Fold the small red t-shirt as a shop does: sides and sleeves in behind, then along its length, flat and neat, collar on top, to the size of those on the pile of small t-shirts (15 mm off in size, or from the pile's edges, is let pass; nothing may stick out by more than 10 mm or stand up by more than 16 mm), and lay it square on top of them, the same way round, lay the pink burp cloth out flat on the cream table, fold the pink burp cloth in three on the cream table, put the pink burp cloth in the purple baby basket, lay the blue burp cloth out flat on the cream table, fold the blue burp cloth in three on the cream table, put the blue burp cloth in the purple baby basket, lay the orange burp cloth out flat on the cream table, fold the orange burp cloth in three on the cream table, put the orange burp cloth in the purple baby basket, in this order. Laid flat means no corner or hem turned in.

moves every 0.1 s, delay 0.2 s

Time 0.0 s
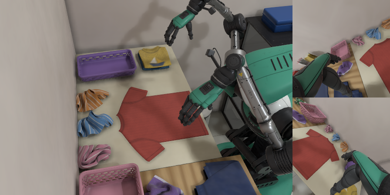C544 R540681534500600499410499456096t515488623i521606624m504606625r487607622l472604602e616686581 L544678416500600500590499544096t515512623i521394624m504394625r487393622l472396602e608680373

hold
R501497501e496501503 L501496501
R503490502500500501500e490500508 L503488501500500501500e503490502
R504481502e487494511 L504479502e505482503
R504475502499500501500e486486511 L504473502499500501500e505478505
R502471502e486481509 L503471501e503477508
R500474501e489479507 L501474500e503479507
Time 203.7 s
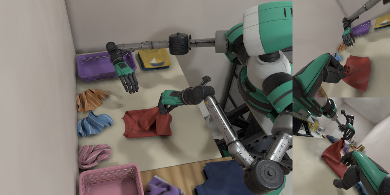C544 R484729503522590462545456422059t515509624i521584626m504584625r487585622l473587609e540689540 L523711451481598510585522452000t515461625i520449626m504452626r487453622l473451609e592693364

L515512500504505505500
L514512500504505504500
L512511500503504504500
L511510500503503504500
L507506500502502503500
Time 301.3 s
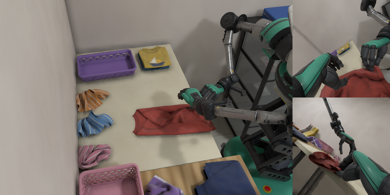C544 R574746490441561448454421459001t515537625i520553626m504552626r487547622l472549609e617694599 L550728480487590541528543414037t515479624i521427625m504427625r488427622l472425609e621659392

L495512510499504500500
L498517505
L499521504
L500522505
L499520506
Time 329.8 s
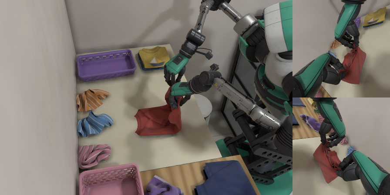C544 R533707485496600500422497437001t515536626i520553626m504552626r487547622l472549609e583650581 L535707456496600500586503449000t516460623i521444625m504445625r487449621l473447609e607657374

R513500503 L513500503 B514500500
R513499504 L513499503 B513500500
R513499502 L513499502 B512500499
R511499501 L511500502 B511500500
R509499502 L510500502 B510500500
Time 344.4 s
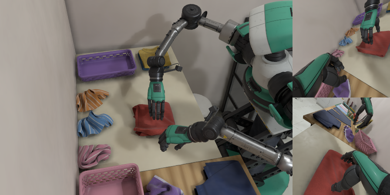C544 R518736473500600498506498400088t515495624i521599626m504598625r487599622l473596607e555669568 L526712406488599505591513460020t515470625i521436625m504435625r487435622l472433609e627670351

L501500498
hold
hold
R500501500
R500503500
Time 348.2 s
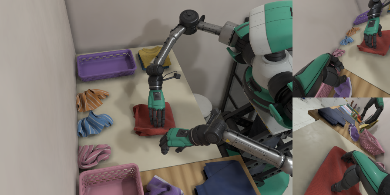C544 R518746472500600498510498401088t515495624i521599626m504598625r487599622l472599605e554675566 L526712403487599506591514461020t515470625i521436625m504435625r487435622l472433609e629671351

hold
hold
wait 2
R500501500
R500502500
hold
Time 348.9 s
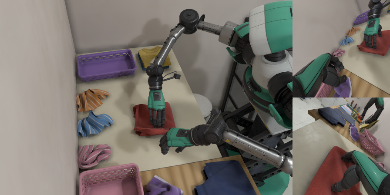C544 R518746472500600498510498401088t515495624i521599626m504598625r487599622l472599605e553674566 L526712403487599506591514461020t515470625i521436625m504435625r487435622l472433609e629671351

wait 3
R500501500
R500502500
hold
Rt499501501
hold
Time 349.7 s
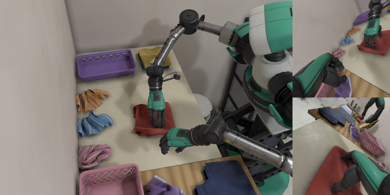C544 R518747472500600498510498401089t515495624i521599626m504599625r487599622l472599605e553674565 L526712403487599506591514461020t515470625i521436625m504435625r487435622l472433609e629671351

Ri500499499
Rt500503500i500499500m500499500r500496500l500499501
Rt500507501i500498501m500498500r500495500l500496502
R500502500t500512501i500495501m500497500
R500502500500500500500t500509501i500496501
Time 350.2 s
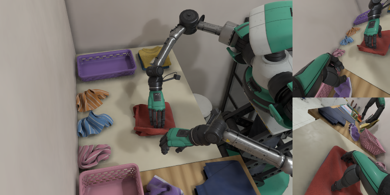C544 R518747472500600498510498401087t515496625i521598625m504598625r487598622l472599605e553674565 L527712403487599506591514461020t515470625i521436625m504435625r487435622l472433609e629671351

Rt500505500r500499500
Rt500501500m500499500r500498500l500499501
Rt500499499i500501499
Rt500498499 B499500500
Rt500498499r500499500l500499500 B492500500
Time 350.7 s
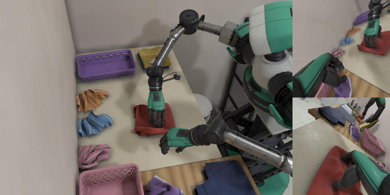C544 R518747472500600498510498401078t515502626i521595627m504596625r487593622l472594607e553674565 L527712403487599506591514461020t515470625i521436625m504435625r487435622l472433609e629671351

Rm500499500r500497500l500498501 B478500500
R504500501t501500500i500499500m500498500l500498501 B463500500
B451500499
B444500499
Rr500499500l500499500 B443500499
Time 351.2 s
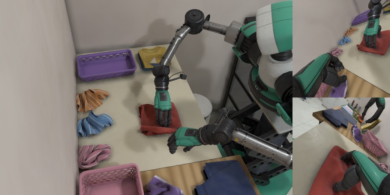C544 R528748474500600499510498401080t513500624i521595625m504595625r487590622l472592608e561674567 L537712405488599506591513461020t515470625i521436625m504435625r487435622l472433609e637671352

B447500500
B456500500
B468500500
Rt501500500 L497501500 B483500500
hold
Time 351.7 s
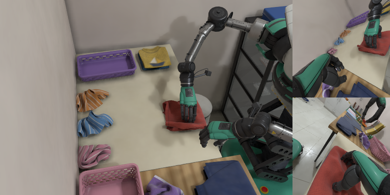C544 R556747480500600498510498401079t514500624i521595625m504594625r487589622l472591608e589674573 L564711411487599506591514461020t515470625i521436625m504435625r487435622l472433609e664671358

hold
hold
Rm500499500
hold
hold
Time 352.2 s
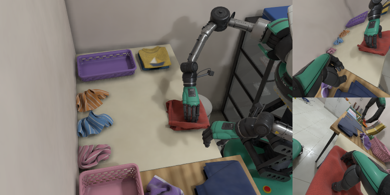C544 R558747480500600498510498401080t515499624i521595625m504594625r487589622l472591608e593674574 L566712411488599506591514461020t515470625i521436625m504435625r487435622l472433609e668671359

Ri500499500
hold
Rt500501500
Rr500499500
R500500500
R500501500l500499501
R501502500i500499500m500499500
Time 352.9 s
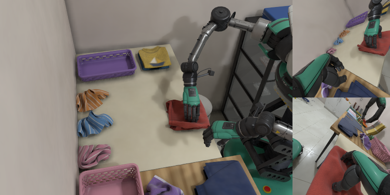C544 R558747480500600498510498401079t515500624i521595625m504593625r487589622l472591608e593674573 L566712411487599506591514461020t515470625i521436625m504435625r487435622l472433609e668671359

R502502501
R504502501500499500500t500502500
R506501501
R508501501500498500500r500499500
R509501501i500499500m500499500
R509501501500498499500t501502501l500499500
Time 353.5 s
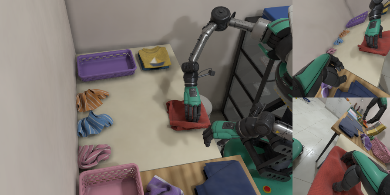C544 R559748480500600498511498401078t514500624i521594625m504593625r487588622l472590609e593674574 L566712411487599506591514461020t515470625i521436625m504435625r487435622l472433609e668671359

R508501501r500499500
R507501501500498500500i500499500m500499500
R506501501
R505501501
hold
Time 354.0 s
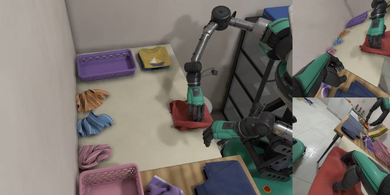C544 R563748481500600499514499401077t513501624i521593625m504592625r487587622l472588609e594674576 L566712411487599506591514461020t515470625i521436625m504435625r487435622l472433609e668671359

hold
R501502500t502501500
hold
R501498500499500499500
R500490500497504499500t502499500i500502500m500502500r500504500l500504499
R499482500495507500500t501497500m500503500r500507500l500506498e507492510
R498477500494509500500t501494500i500506500m500507500r500512500l500509496
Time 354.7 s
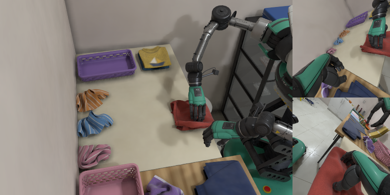C544 R564747481500600498515498401076t514501624i521593625m504592625r487587622l472589609e595674576 L566712411487599506591514461020t515470625i521436625m504435625r487435622l472433609e668671359

R499477500494509500500t500497500i500502500m500504500r500507499l500505498
R498482500495510500500t500496500i500503500m500504500r500505499l500506497
R498486500495510500500i500502500m500503500r500503500
R499491500494510501500
R499494501494510502500t500498500i500502500r500502500l499504498
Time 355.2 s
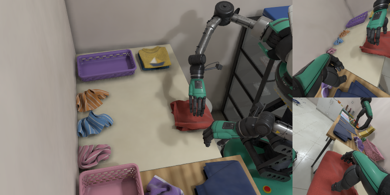C544 R564737480499599489499489401087t515496624i521598625m504598625r487598621l472597606e599671582 L566712411487599506591514461020t515470625i521436625m504435625r487435622l472433609e668671359

R499495501495511503500t500499500i500501500
R498496500495511503500t500499500i500501500m501501500r500501500l499505498e507489506
R498496500494512504500e507488505
R498496501494512504500t500499500i500501500m500502500r500501500e507491505
R499497501494512504500e507502507
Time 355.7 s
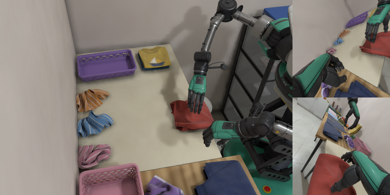C544 R563734480493598479481478404093t515493624i521601625m504600625r487601622l472599605e603668587 L566712411487599506591514461020t515470625i521436625m504435625r487435622l472433609e668671359

R499497500493513504500t500498500i500501500m500502500r500502500l500501499
R499498501493514504500i500501500
R498497502493514504500i500501500m500502500r500502500l500502499
R497498502493515504500i500501500l501500500
R498498502492515505500t501498499i500501499m500502500r500502500l501500500
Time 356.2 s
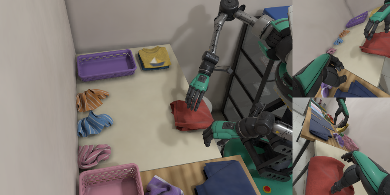C544 R562732480481594470462465414096t515491624i521603625m504603625r487604622l472602604e607671592 L566712411487599506591514461020t515470625i521436625m504435625r487435622l472433609e668671359

R499498501492515505500l500501500
R499498501492515505500t500498499i500503499m500502500l499502499
R500499500492515505500
R500500500493515505500t500499500r500501500
R501500500494514506500l500502499
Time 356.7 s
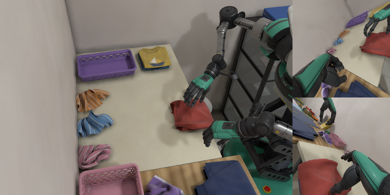C544 R561731480466587464444451433096t515489623i521601626m504605625r487606622l472603603e611685595 L566712411487599506591514461020t515470625i521436625m504435625r487435622l472433609e668671359

R503499500494513507500
R504500500495513509500
R506500500496512509500
R507501500496512509500
R508501500496512509500
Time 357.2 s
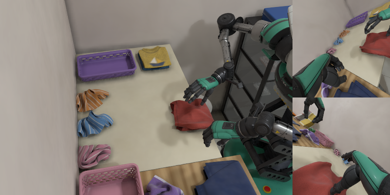C544 R561730480448578465436437456096t515488623i521605624m504606625r487607622l472604602e610694593 L566712411487599506591514461020t515470625i521436625m504435625r487435622l472433609e668671359

R509501500497511509500
R510501501497511508500
R511501501497511508500
R512501501497510508500
R512501501497509507500
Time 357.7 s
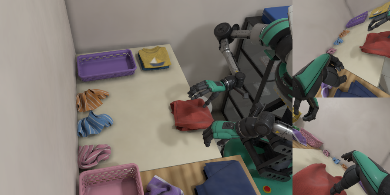C544 R564729481430566473440424474096t515488623i521605624m504606625r487607622l472604602e607704586 L566712411487599506591514461020t515470625i521436625m504435625r487435622l472433609e668671359

R515503501497509507500
R524506503498508507500e501519484
R530510504499506506500
R525513504500504504500e510520492
R517520503501503502500e514520496
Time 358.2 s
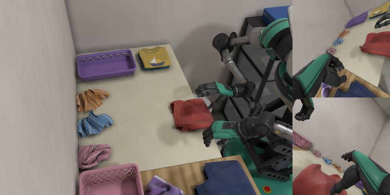C544 R572730482418554482447416489096t515488623i521605624m504606625r487607622l472604602e606715577 L566712411488599506591514461020t515470625i521436625m504435625r487435622l472433609e668671359

R508527503
R504528501500500501500
R502517500
R501505500
hold
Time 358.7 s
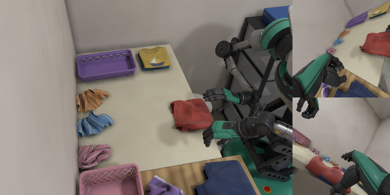C544 R580741484415550485451413492096t515488623i521605624m504606625r487607622l472604602e612723575 L566712411487599506591514461020t515470625i521436625m504435625r487435622l472433609e668671359

hold
R495508500
R490516499
R484516497
R480512496
R478507496e493497496
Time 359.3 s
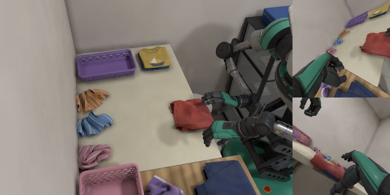C544 R578746484414550485451413491096t515488623i521605624m504606625r487607622l472604602e612724575 L566712411487599506591514461020t515470625i521436625m504435625r487435622l472433609e668671359

R479503496t500506501i500497501m500497500r500497500l500498501e492496496
R487500498i500495501m500495500r500495500l500497502
R497497500t500507501i500493501m500493500r500493500l500495503
R502496501t500507501i500492500r500490500l500493503
R503496500t500508500i500495499m500493500r500494500l500492504
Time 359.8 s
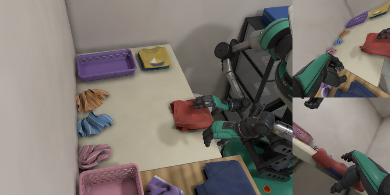C544 R568750481415550485451413491095t515493624i521602626m504603625r487604622l472603603e610723573 L566712411488599506591514461020t515470625i521436625m504435625r487435622l472433609e668671359

R502497500t500511500i500496498m500489500r500491500l500492503
R503498500t500511500i500494499m500488500l500492503
R503499501t500512500i500490500m500488500r500489500l501491502
R504499501t500511500i500489500m500488500r500488500l500490501
R504499500t500510500i500489500m500488500r500488500l500488500
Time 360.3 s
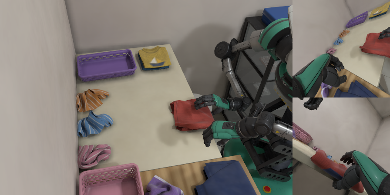C544 R569748481415550485451413491069t515506624i521590626m504589625r487591622l472591609e610723573 L566712411487599506591514461020t515470625i521436625m504435625r487435622l472433609e668671359

R504499500t500509500i500489500m500488500r500488500l500490499
R503500500t500509500i500488500m500489500r500488500l500490500
R503501501t500509500i500493500m500494500r500488500l500495500
R503501501t500510500i500494500m500495500r500495500l500495500
R503501500t500510500i500494500m500493500r500494500l500493500
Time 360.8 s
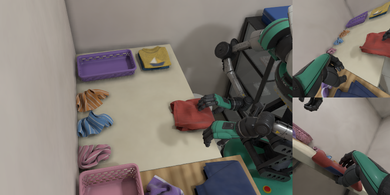C544 R571748482415550485451413491035t515521625i521572626m504571625r487573622l472574609e611724573 L566712411487599506591514461020t515470625i521436625m504435625r487435622l472433609e668671359

R503502500t500504500i500494500m500495500r500494500l500495500
R503502500t500505500i500493500m500495500l500495500
R502502501t500505500i500493500m500495500r500494500l500494500
R502502501i500493500m500495500r500494500
Rt500506500i500493500m500494500r500494500l500494500
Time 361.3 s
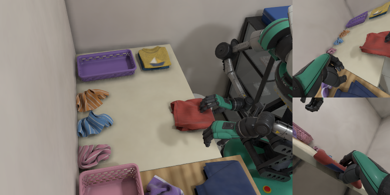C544 R573749482415550485451413491015t515532625i521562626m504563625r487561622l472565609e611724573 L566712411487599506591514461020t515470625i521436625m504435625r487435622l472433609e668671359

Rt500506499i500492499m500494499r500494500l500494500
Rt500507499i500490498m500494499r500494499l501494500
Rt500507499i500494498m500493499r500493499l501494500
Rt500504499m500493499r501493499l500494500
Rt500506498i500494498m500497498l500495500
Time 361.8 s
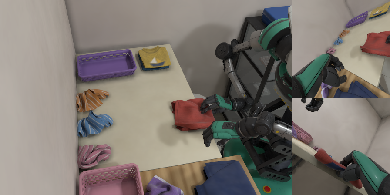C544 R573749482414550485451413491006t515536625i521557627m504557626r487554622l472556609e611724573 L566712411487599506591514461020t515470625i521436625m504435625r487435622l472433609e668671359

Rt500514496i499490497m500496497
Rt501522493i499486496m501494497
Rt502526490i498483494m501492496r501495498
hold
R500502500t502525490m500491496
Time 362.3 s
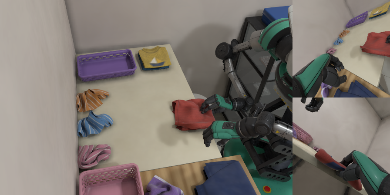C544 R573749482414549485451413491004t515537626i521556627m504556626r487550623l472549610e611724573 L566712411487599506591514461020t515470625i521436625m504435625r487435622l472433609e668671359

hold
R499500500
R497493500
R495487499
R493483499e494492501
R492480498499500500500t502523491i500485494
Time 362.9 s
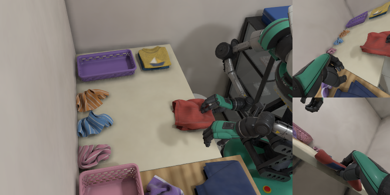C544 R573748482415550485451413491003t515538625i520556627m503556626r487549622l472549610e611724574 L566712411487599506591514461020t515470625i521436625m504435625r487435622l472433609e668671359

R492481498500501497500t502524491i500484494
R490481498500501496500t502525490i500483494r500498499
R488480498501500495500
R487479498501500495500
R486479498500501495500t502526490i496484494m501491496
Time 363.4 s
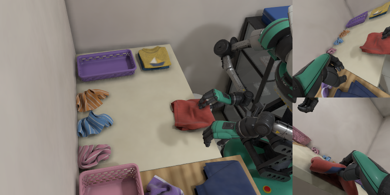C544 R569739481416553486448415492003t516538625i522555627m503556626r488546621l472549610e609720574 L566712411487599506591514461020t515470625i521436625m504435625r487435622l472433609e668671359

R485479497500501494500e490489498
R484478496501501494500e489487497
R483477497501501493500e490487497
R482477497501500490500e490487497
R481478497501500487500e489487496
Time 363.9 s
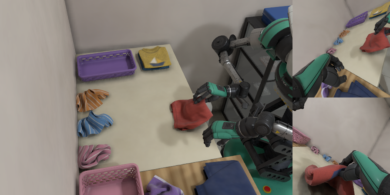C544 R561728480422561488439421491003t515537626i522554627m504556627r488545621l472549610e604715574 L566712411487599506591514461020t515470625i521436625m504435625r487435622l472433609e668671359

R480477496501500486500e488486494
R480477496502500487500
R481478497502500487500
R483480497501499486500
R485481497501499486500
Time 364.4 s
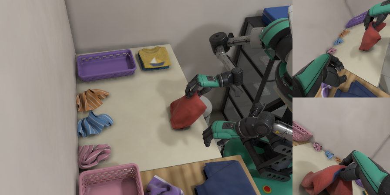C544 R551717478437577491424436489003t515537626i522553627m504556627r488545621l472549610e598708571 L566712411487599506591514461020t515470625i521436625m504435625r487435622l472433609e668671359

R487482498502499487500
R488482499502498488500
R489483500501497488500e492485494
R490485501501497488500e493485495
R490486502502497489500
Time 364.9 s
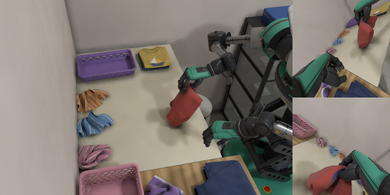C544 R544708476458590493411457485003t515536626i522553626m504555626r488545621l472549610e593702566 L566712411487599506591514461020t515470625i521436625m504435625r487435622l472433609e668671359

R491487502502497489500
R492488503502498490500
R493488503501498491500
R493489503501498491500
R494491504501498491500
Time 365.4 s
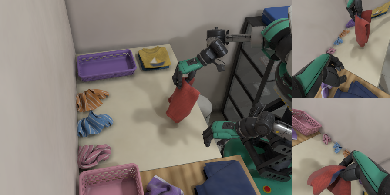C544 R539701477477597496405477479003t515536626i522553626m504555626r488545621l472549610e590695562 L566712411487599506591514461020t515470625i521436625m504435625r487435622l472433609e668671359

R495491504501498492500
R496492503502498492500
R496493503502499493500
R498496502501499496500
hold
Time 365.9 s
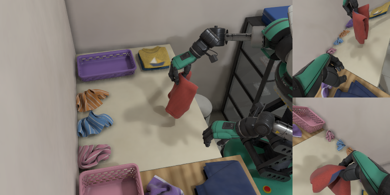C544 R536696479493600498403493475003t515536626i522553626m504555626r488545621l472549610e588691558 L566712411487599506591514461020t515470625i521436625m504435625r487435622l472433609e668671359

hold
hold
hold
hold
hold
